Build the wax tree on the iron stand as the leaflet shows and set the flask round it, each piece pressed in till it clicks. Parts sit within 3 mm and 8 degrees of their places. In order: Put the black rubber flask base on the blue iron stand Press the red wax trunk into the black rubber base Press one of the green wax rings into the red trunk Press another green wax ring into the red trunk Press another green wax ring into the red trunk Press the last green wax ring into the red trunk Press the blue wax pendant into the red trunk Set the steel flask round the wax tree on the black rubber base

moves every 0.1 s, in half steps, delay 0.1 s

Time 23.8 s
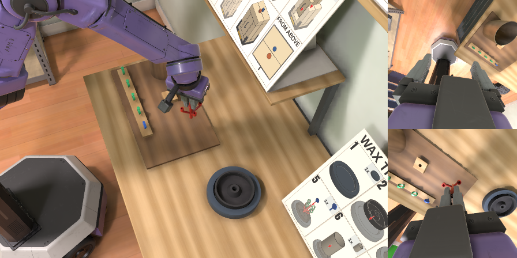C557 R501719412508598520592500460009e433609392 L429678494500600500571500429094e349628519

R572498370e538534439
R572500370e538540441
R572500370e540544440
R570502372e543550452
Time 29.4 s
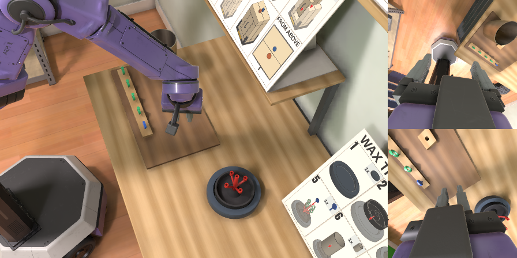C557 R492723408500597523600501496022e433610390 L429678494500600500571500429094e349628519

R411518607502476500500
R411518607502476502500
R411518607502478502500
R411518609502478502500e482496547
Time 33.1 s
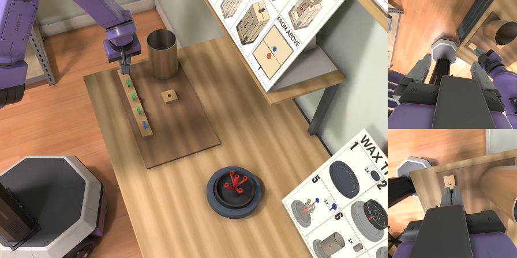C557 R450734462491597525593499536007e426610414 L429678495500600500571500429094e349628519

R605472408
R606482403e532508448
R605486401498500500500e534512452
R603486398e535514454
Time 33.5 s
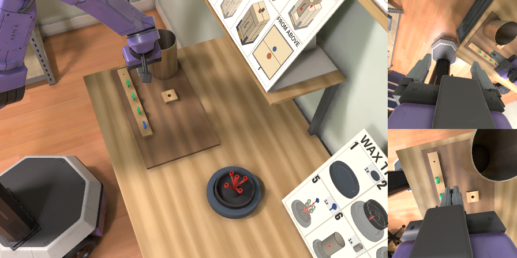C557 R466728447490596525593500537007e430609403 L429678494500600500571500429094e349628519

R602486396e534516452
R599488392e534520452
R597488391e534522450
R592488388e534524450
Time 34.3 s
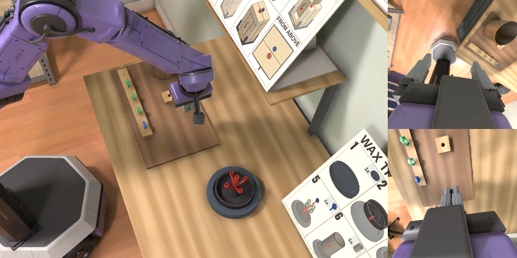C557 R498723412490596525593500537007e441615386 L429678494500600500571500429094e349628519

R578486379
R576488377500502500500
R574490379
R569494383
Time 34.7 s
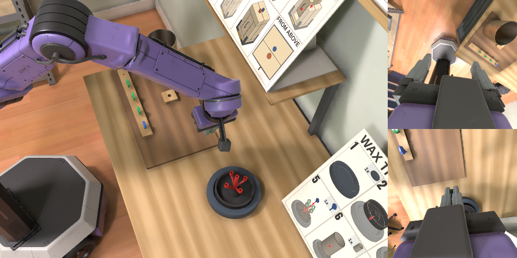C557 R512721392490596525593500537007e446622377 L429678494500600500571500429094e349628519

R561498395
R547504416
R532510442
R517510468
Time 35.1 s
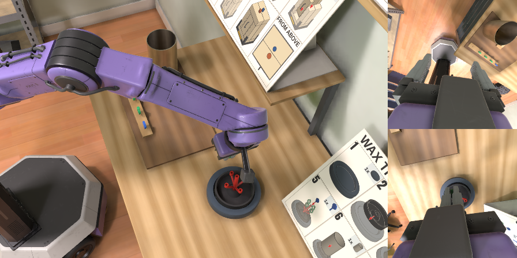C557 R522720374490596525593500536007e452632370 L429678494500600500571500429094e349628519

hold
hold
hold
hold
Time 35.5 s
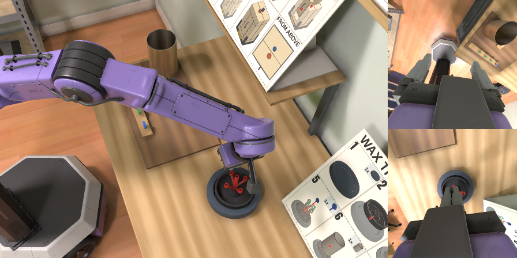C557 R525722370490596525593500536007e453636368 L429678494500600500571500429094e349628519

hold
R502512502
R502524502
R500534502e510514508
R500534502
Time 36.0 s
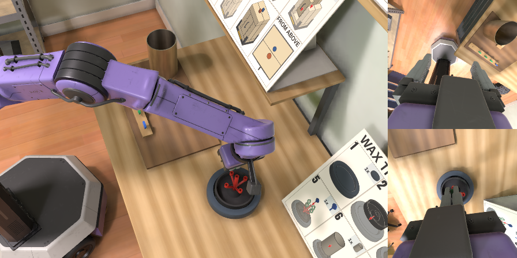C557 R525724370490596525593500536007e454637368 L429678494500600500571500429094e349628519

R500530500
R500524500
R500520500
R500518500
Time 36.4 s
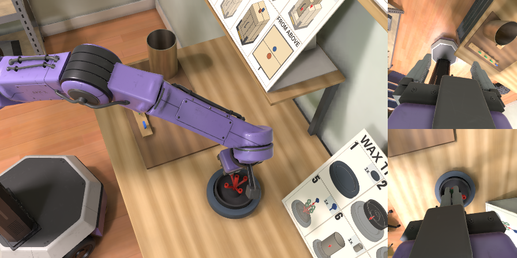C557 R525729371490596525593500536007e456639369 L429678494500600500571500429094e349628519

R500514500
hold
hold
hold
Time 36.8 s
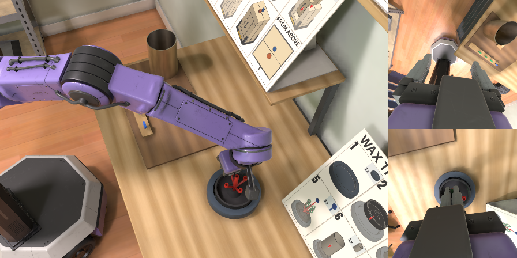C557 R525730371491596525593500536007e456640369 L429678494500600500571500429094e349628519

R502502500
hold
hold
hold
R500500500
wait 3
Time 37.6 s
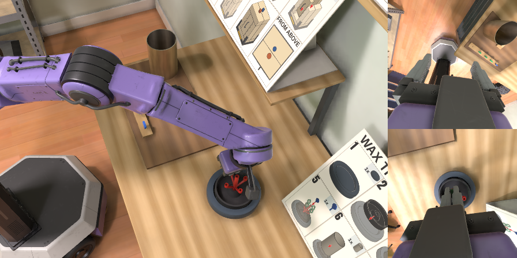C557 R525730371490596525593500536007e456640369 L429678494500600500571500429094e349628519

R500500500500500500514
R500500500500500500511
hold
R500500500
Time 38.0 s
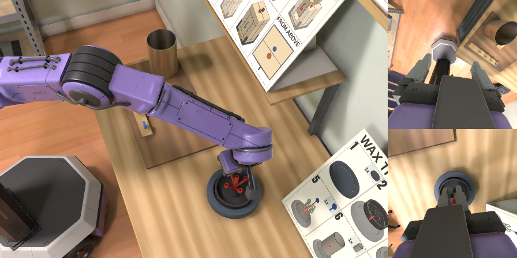C557 R525730371490596525593500536018e456640369 L429678494500600500571500429094e349628519

hold
R500492500
R498482500
R492466512
R481454535498500498500
R470456568
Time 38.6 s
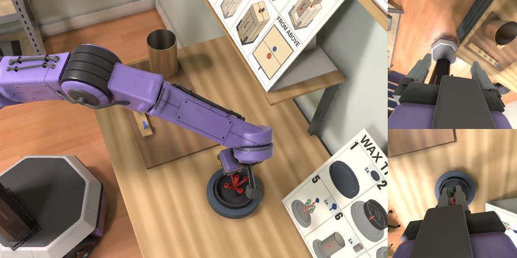C557 R525728371490596525593500536018e455638369 L429678494500600500571500429094e349628519

R456472598496500499504
R445492616496500499500
R439506626496500499500
R435512627496498499500
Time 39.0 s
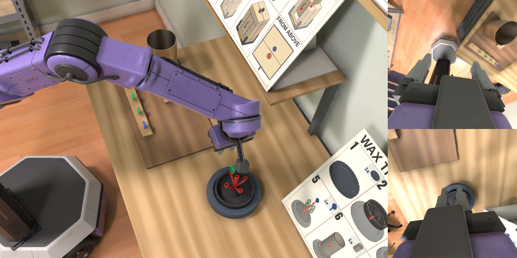C557 R519723385492597523593500536022e451628376 L429678494500600500571500429094e349628519

R431514624e472456568
R424514619496498499500
R419514616
R414514611496500499500
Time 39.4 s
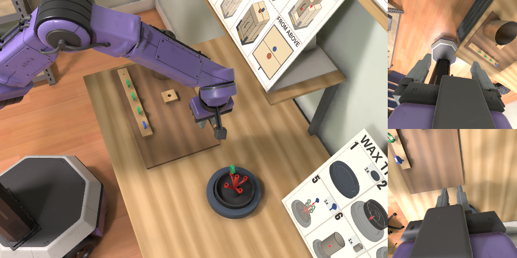C557 R508725405492598520593500536022e446620387 L429678494500600500571500429094e349628519

R408514606
R401514601496500499500
R396514596e452472562
R391514589496500499500
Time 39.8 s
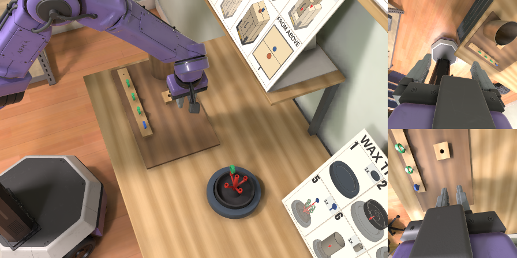C557 R493727423493598518593500536022e439614396 L429678494500600500571500429094e349628519

R387514584
R382514579496500499500
R379514575
R384516568496498499500
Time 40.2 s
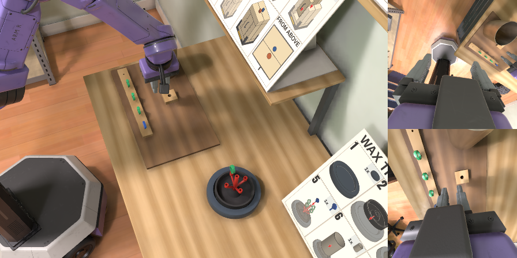C557 R474730438494599515593500536022e430610406 L429678494500600500571500429094e349628519

R391518563
R411522550
R434524537
R462520523
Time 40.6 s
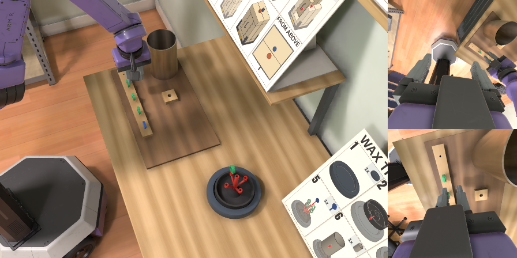C557 R456733449495599513593500537022e422608414 L429678494500600500571500429094e349628519

R482512512
hold
hold
hold
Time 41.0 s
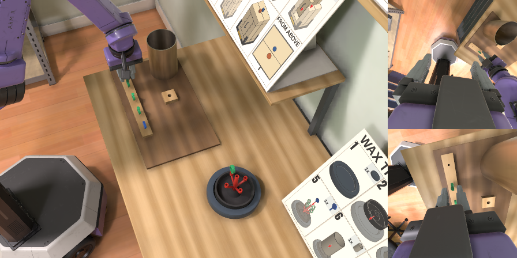C557 R451736451495599513593500537022e421609416 L429678494500600500571500429094e349628519

R498510500
R498522502
R498534502e519518522
R500540502e524522524
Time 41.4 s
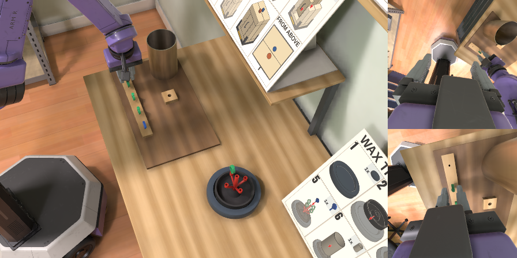C557 R451738452495599513593500537022e423609417 L429678494500600500571500429094e349628519

R500538500e525522521
R500532500e525520513
R500520500e516512507
Re509506502
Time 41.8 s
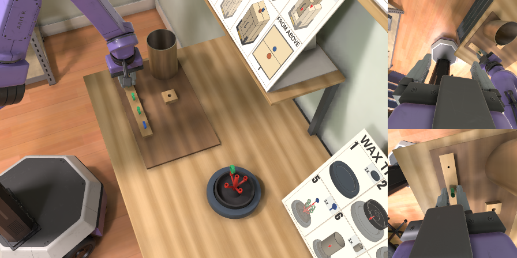C557 R451744452494599513593500537022e427613420 L429678494500600500571500429094e349628519

hold
R500500500500500500478
hold
hold
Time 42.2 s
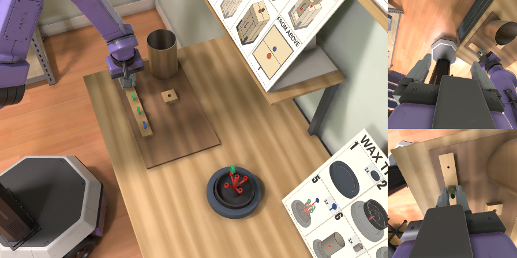C557 R451744452495599513593500537008e428614421 L429678494500600500571500429094e349628519

hold
R500498500
R500486500
R503472497
R523460491
